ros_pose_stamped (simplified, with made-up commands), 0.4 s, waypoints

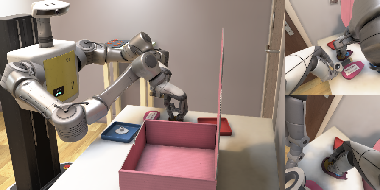R 695 -51 24, 0 0 -100, 98 22 0, 7, tips 17 39 135, 26 63 136, 7 61 136, -11 43 71. L 593 19 81, 2 -40 -92, -100 -5 0, 3, tips 16 -37 134, 17 -64 135, 7 -48 67, -11 -47 60. Base. Camera 1103 -1160 551, -41 84 -35, 90 43 -3
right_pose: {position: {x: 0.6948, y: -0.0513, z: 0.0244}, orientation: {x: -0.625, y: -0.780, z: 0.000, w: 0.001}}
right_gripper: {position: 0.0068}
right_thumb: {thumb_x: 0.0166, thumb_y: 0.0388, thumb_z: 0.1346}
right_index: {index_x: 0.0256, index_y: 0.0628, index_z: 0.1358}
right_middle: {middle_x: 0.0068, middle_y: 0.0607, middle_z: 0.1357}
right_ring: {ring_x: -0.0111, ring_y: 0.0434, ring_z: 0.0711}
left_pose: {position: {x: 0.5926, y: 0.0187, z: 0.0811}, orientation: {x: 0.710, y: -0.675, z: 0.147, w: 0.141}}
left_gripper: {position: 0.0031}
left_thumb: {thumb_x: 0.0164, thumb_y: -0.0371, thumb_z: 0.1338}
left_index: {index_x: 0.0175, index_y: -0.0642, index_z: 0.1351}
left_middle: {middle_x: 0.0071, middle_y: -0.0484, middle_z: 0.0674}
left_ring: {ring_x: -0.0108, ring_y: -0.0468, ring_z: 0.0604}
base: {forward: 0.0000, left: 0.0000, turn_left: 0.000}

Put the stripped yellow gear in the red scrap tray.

right_pose: {position: {x: 0.6987, y: -0.0514, z: 0.0478}, orientation: {x: -0.622, y: -0.783, z: -0.001, w: 0.000}}
right_gripper: {position: 0.0000}
right_thumb: {thumb_x: 0.0176, thumb_y: 0.0507, thumb_z: 0.1306}
right_index: {index_x: 0.0239, index_y: 0.0550, index_z: 0.1330}
right_middle: {middle_x: 0.0060, middle_y: 0.0550, middle_z: 0.1331}
right_ring: {ring_x: -0.0111, ring_y: 0.0434, ring_z: 0.0658}
left_pose: {position: {x: 0.5927, y: 0.0187, z: 0.0812}, orientation: {x: 0.710, y: -0.674, z: 0.147, w: 0.141}}
left_gripper: {position: 0.0000}
left_thumb: {thumb_x: 0.0184, thumb_y: -0.0530, thumb_z: 0.1287}
left_index: {index_x: 0.0199, index_y: -0.0485, index_z: 0.1292}
left_middle: {middle_x: 0.0071, middle_y: -0.0485, middle_z: 0.0678}
left_ring: {ring_x: -0.0108, ring_y: -0.0461, ring_z: 0.0605}
base: {forward: 0.0003, left: 0.0000, turn_left: 0.000}
